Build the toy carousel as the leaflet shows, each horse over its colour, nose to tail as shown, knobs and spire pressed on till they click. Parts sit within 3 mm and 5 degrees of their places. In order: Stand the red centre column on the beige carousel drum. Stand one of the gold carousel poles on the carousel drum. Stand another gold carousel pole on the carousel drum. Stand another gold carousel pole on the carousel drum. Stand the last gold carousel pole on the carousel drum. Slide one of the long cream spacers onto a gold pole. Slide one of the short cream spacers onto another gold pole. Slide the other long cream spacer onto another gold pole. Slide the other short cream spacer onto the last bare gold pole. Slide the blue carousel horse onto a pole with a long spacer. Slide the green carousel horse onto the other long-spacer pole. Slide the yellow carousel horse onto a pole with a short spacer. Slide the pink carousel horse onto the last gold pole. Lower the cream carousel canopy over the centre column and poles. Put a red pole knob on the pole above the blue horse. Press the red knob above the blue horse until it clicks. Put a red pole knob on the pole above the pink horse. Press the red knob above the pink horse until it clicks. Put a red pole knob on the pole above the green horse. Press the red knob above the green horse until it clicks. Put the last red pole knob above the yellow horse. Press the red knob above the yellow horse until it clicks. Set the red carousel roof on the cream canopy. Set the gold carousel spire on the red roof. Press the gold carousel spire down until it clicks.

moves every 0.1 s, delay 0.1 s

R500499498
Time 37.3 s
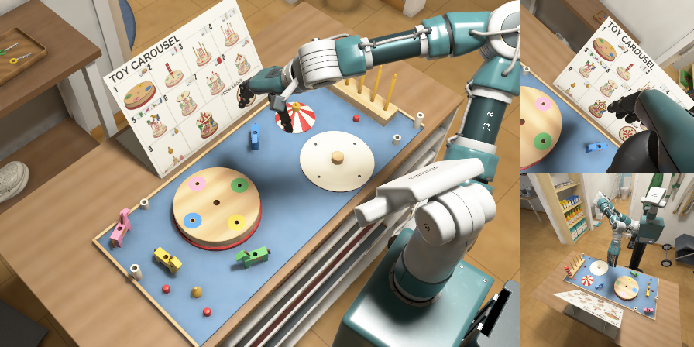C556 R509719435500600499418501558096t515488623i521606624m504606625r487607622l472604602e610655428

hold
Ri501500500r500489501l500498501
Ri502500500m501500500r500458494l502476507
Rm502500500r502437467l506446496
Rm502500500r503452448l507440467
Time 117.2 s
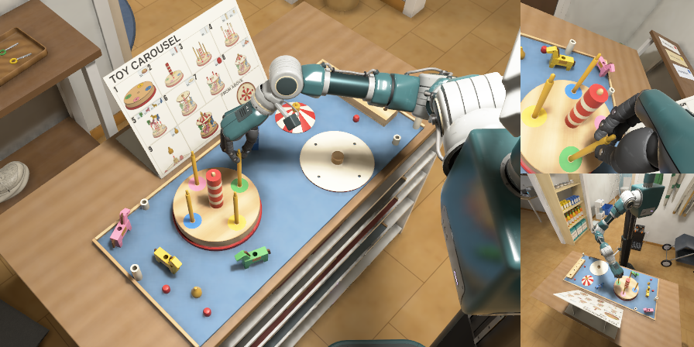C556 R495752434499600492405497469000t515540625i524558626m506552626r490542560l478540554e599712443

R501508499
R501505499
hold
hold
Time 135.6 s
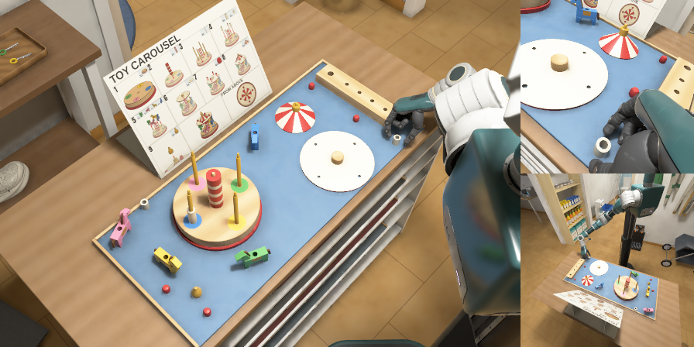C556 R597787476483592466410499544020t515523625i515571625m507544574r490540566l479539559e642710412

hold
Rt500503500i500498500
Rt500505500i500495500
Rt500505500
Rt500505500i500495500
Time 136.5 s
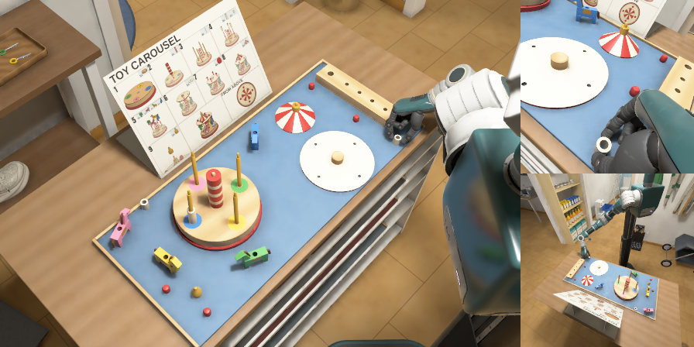C556 R597787476483593466410499544007t515531625i515563626m507544574r490540566l479539559e642710412

Rt500503499i501496499
Rt501503498i501495498m500500498r500500498l500500498
Rm500500497r500500497
Rt500504499m500500497l501500497
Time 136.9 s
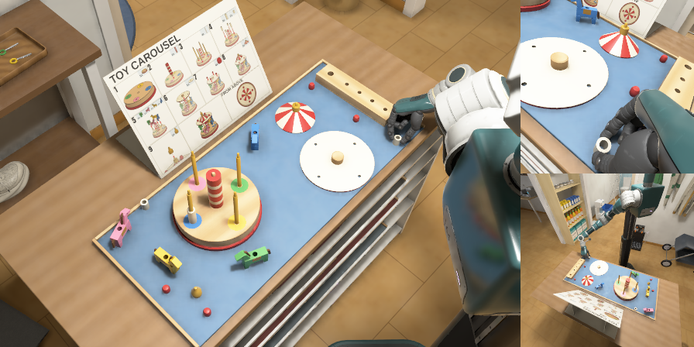C556 R597787476483593466410499544006t515532625i516561626m507544573r490540565l478539559e642710412

R498497499i500497499m500500497r500500497l501501498
R496487497
R491477494
R478476485
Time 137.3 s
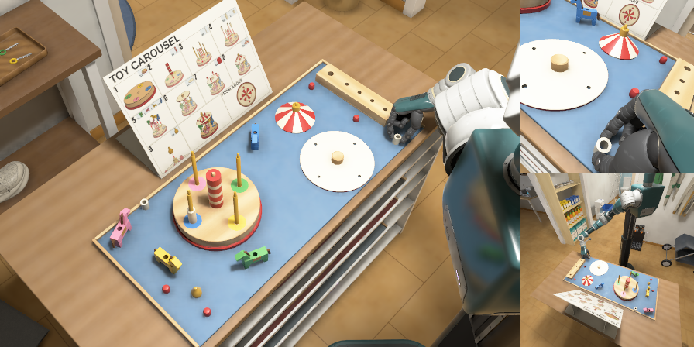C556 R596785476483593466410499544006t515532624i516561625m507544570r490540562l479540556e643710411

R464479477500499501500t501504499m500500499r499501499l500500499
R458481472
R456482471
R456482471
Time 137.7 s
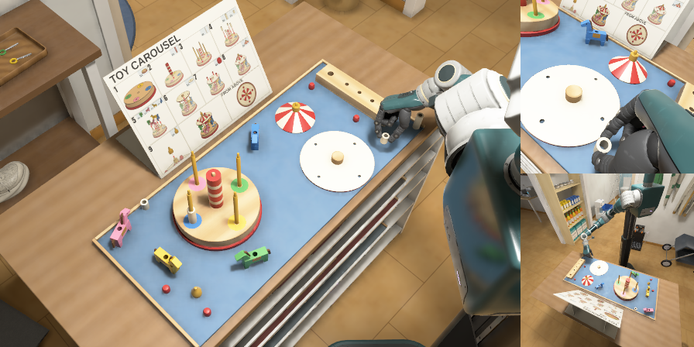C556 R584775467483593466410499543006t516532624i515561625m507544569r490541561l479540555e647708405

R456482471500499501500
R456482472
R456482472
R456482471500499500500
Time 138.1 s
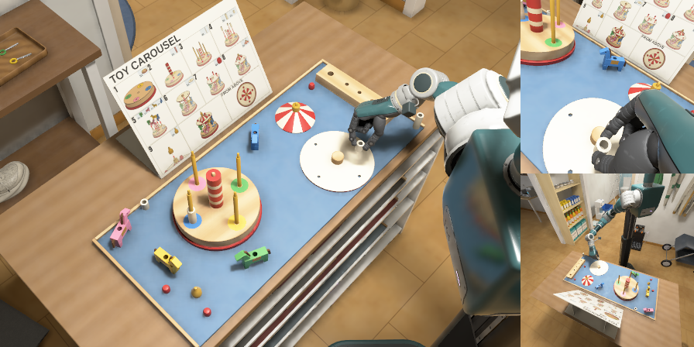C556 R565768455483593466409499542006t516532624i515561625m507544569r490541561l479540555e647709402

R455481471
R455481471499499501500
R456482471499499501500
R457482471500499501500
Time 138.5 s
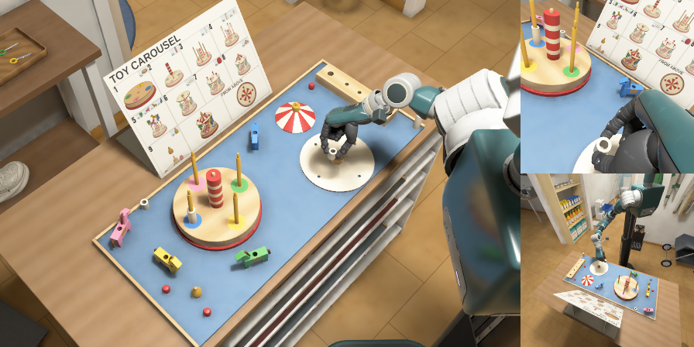C556 R545759441484592465409499541006t516532624i515561625m507544569r490541561l479540555e642714404

R456481471
R456481471500499500500
R456482471
R456482471500499500500
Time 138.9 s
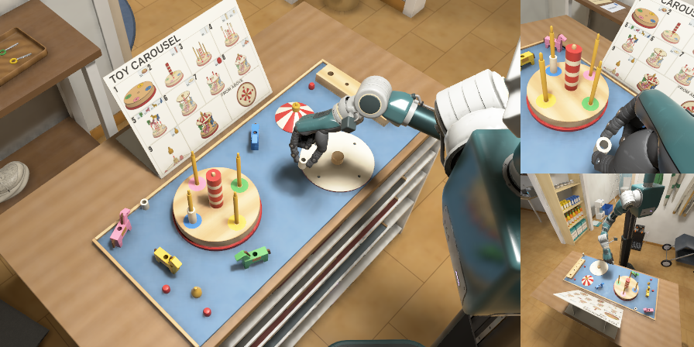C556 R529752430484592465408499540006t516532624i515561625m507544569r490541561l479540555e634719407

R456482471e458520507
R457482471500499500500
R457482471500499500500
R460483472
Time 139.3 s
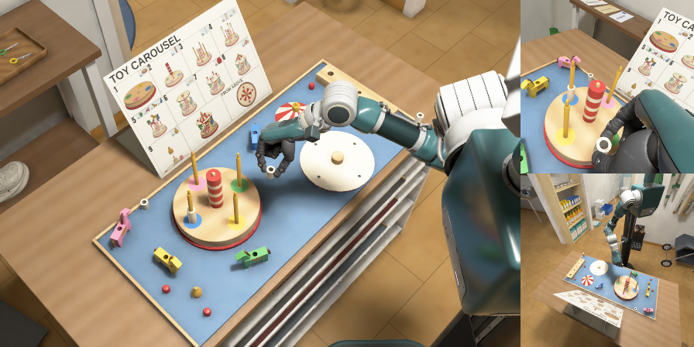C556 R510744418485592465408500539006t516532624i515561625m507544569r490541561l479540555e616728410

R465486475500499501500
R475496482
R485505489500499500500
R494506494
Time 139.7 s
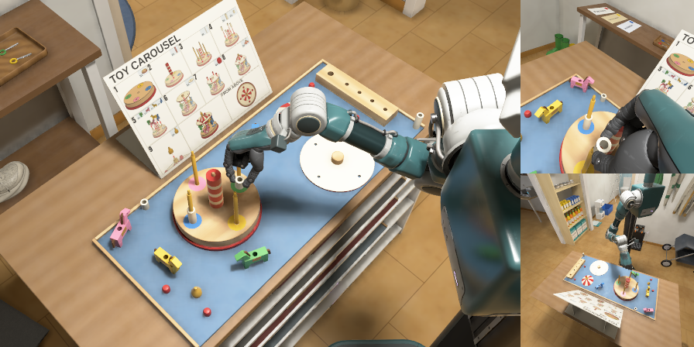C556 R495739408485592465407499538006t516532624i515561625m507544569r490541561l479540555e599732411

R499502497
hold
hold
hold
hold
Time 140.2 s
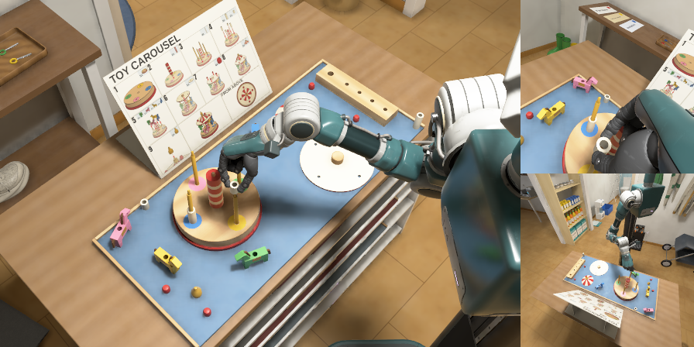C556 R493741407485592465407499537006t516532624i515561625m507544569r490541561l479540555e598732410

R502499499
hold
R502500499
hold
hold
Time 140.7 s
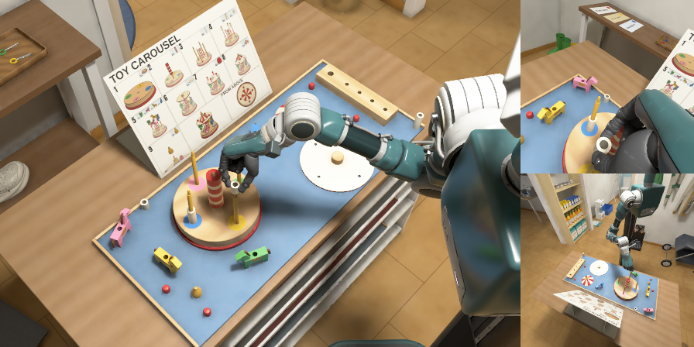C556 R494741407485592465407499537006t516532624i515561625m507544569r490541561l479540555e598732410

R499501500500500497500
R498505501500500495500
R499510501501500496500
R501514500
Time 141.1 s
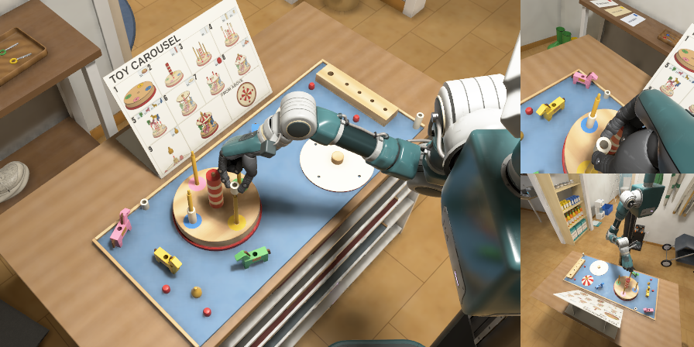C556 R493743407489593465407504537006t516532624i515561625m507544569r490541561l479540555e596732411

R502514499500500500500
R501510498
R501506498
R501502499
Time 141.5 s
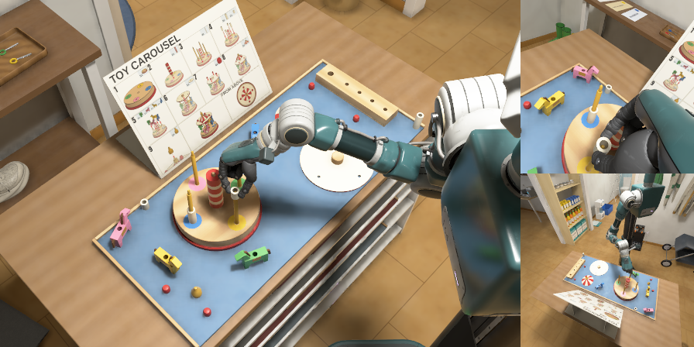C556 R493748407490593465407504537006t516532624i515561625m507544569r490541561l479540555e598732410

hold
hold
R501513499
R501527499
R502535499
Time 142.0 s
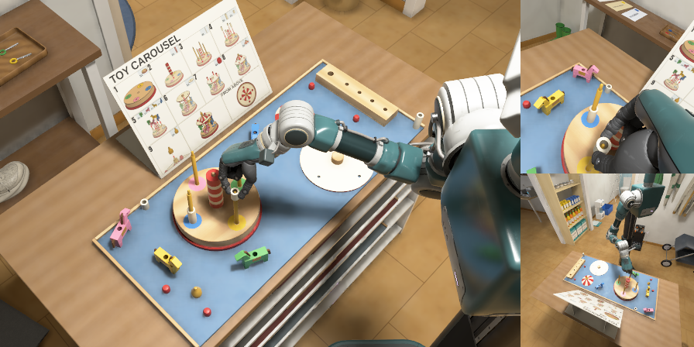C556 R493750407490593465407504537006t516532624i515561625m507544569r490541561l479540555e599733409

R502537499
R501538499
R501534499
R501526500
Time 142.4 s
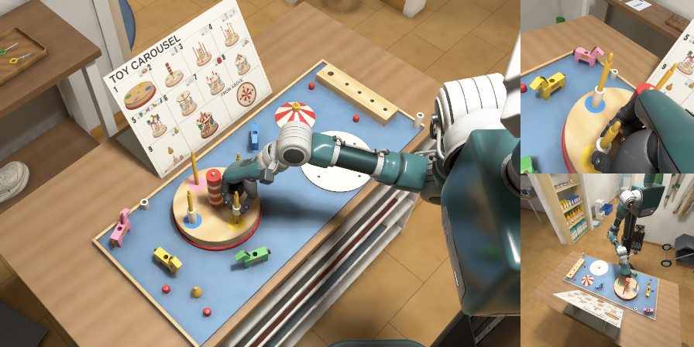C556 R493766407490593465407504537006t516532624i515561625m507544569r490541561l479540555e602733406

R501518499
R501512499
R501509499501500500500
R501505499
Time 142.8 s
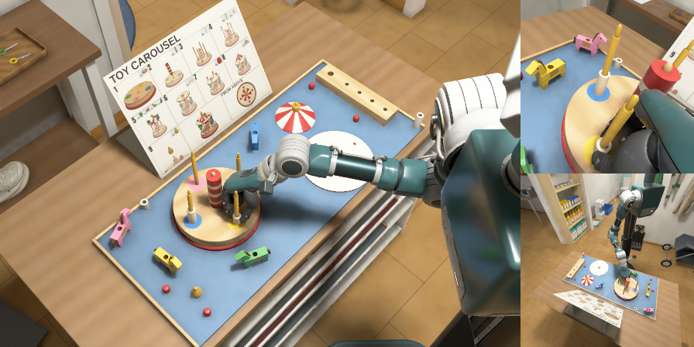C556 R493775407490593465407504537006t516532624i515561625m507544569r490541561l479540555e603733404

R501501499
hold
hold
Rt499502500i500498500
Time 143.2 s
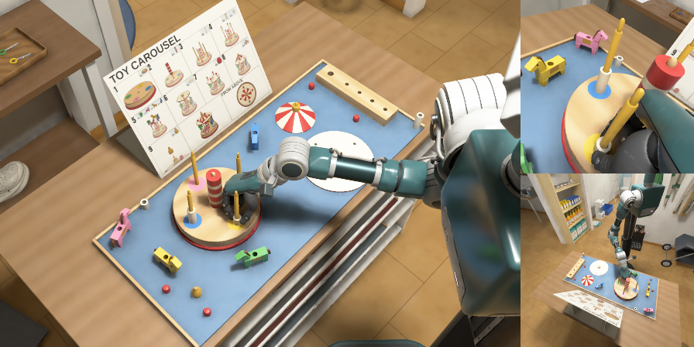C556 R493777407490593465407504537006t516532624i515561625m507544569r490541561l479540555e603733404

Rt500499500i500499500
Ri500501500
Rt500498500i500502500
Rt500498500i500503500
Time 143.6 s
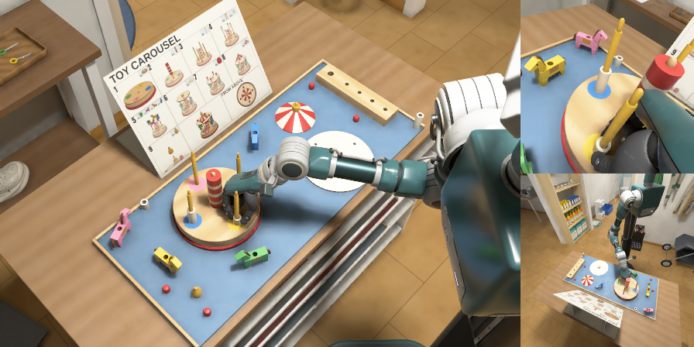C556 R493777407490593465407504537007t516531624i515562626m507544569r490541561l479540555e603733404

Rt500497500i500503500
Rt500493500i500507500m500500502r500500502l500500502
Rm500499503l500499502
Rt499496500m500499503r500500502l501499503
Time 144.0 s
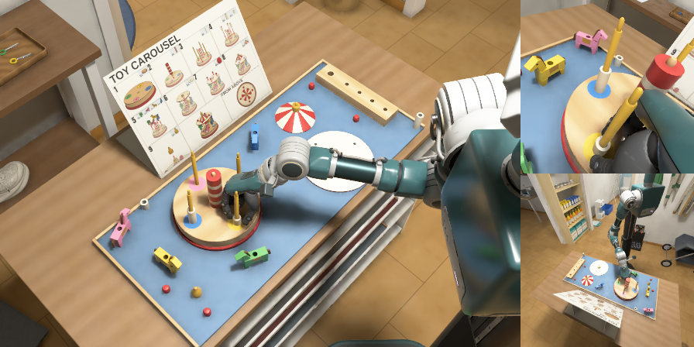C556 R493777407490593465407504537015t516526625i516568626m507544570r490541562l478540556e603733404

Rm500500502r500500502
Rm499500502r500500502l500500502
Rm499500502r500500502
R501492499l500500501
R501479499
